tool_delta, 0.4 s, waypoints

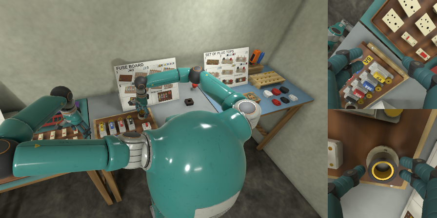R -87 789 717, 0 100 1, -57 0 82, 54, tips 0 -36 145, 12 35 147, -12 35 147. L -364 685 481, -1 100 0, -88 -1 47, 61, tips 0 40 145, 12 -39 146, -12 -38 146. Base. Camera 856, 4 72 69, 100 -6 0

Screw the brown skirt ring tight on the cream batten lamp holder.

R499501500499500413491t500505500i500495500m500495500 L500500500500500500501t500501500i500500500m500500500 B500500500
